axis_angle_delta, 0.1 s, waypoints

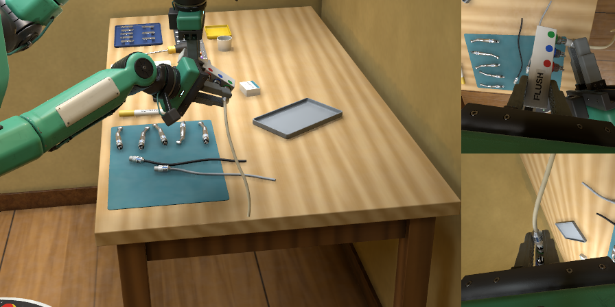R 643 269 237, 45 78 -43, -52 -16 -84, 14. L 565 287 298, -5 11 -99, 48 -87 -12, 34. Camera 1433 -957 846, -48 75 -45, 85 52 -3

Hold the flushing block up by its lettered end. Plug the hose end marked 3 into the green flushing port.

right position: -0.3 0.6 0.1; rotation: 0.80 0.41 -0.45 0.6; gripper: 0.0
left position: 0.2 -0.3 0.0; rotation: -0.73 -0.28 -0.63 2.8; gripper: 0.0
